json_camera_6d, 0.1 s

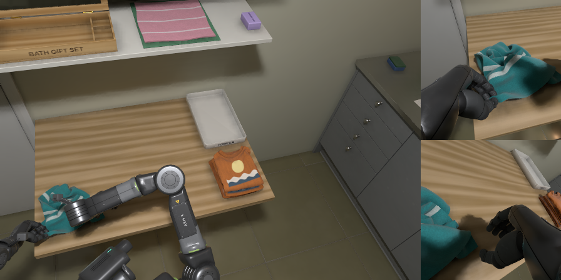R -410 264 1264, -14 59 80, 42 -69 59, 36, tips 15 21 124, 21 72 125, 4 73 126, -12 73 122, -28 75 109. L -599 343 1209, 42 39 82, 39 73 -56, 0, tips 16 -44 122, 20 -58 125, 4 -56 123, -13 -53 121, -28 -55 110. Base. Camera 1244, 9 -63 -77
{"right": {"position": [-0.410, 0.264, 1.264], "rotation": [-0.898, -0.413, 0.152, 0.418, -0.693, 0.587], "gripper": 0.036, "thumb": [0.015, 0.021, 0.124], "index": [0.021, 0.072, 0.125], "middle": [0.004, 0.073, 0.126], "ring": [-0.012, 0.073, 0.122], "little": [-0.028, 0.075, 0.109]}, "left": {"position": [-0.599, 0.343, 1.209], "rotation": [0.817, -0.555, -0.155, 0.392, 0.732, -0.557], "gripper": 0.000, "thumb": [0.016, -0.044, 0.122], "index": [0.020, -0.058, 0.125], "middle": [0.004, -0.056, 0.123], "ring": [-0.013, -0.053, 0.121], "little": [-0.028, -0.055, 0.110]}, "base": [0.000, 0.000, 0.000]}

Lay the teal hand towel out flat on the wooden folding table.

{"right": {"position": [-0.415, 0.269, 1.270], "rotation": [-0.850, -0.481, 0.214, 0.510, -0.650, 0.563], "gripper": 0.036, "thumb": [0.015, 0.022, 0.124], "index": [0.021, 0.072, 0.125], "middle": [0.004, 0.072, 0.126], "ring": [-0.012, 0.073, 0.122], "little": [-0.027, 0.075, 0.109]}, "left": {"position": [-0.598, 0.343, 1.208], "rotation": [0.817, -0.555, -0.155, 0.391, 0.732, -0.557], "gripper": 0.000, "thumb": [0.019, -0.066, 0.110], "index": [0.020, -0.041, 0.118], "middle": [0.004, -0.052, 0.121], "ring": [-0.013, -0.053, 0.121], "little": [-0.028, -0.055, 0.110]}, "base": [0.000, 0.000, 0.000]}
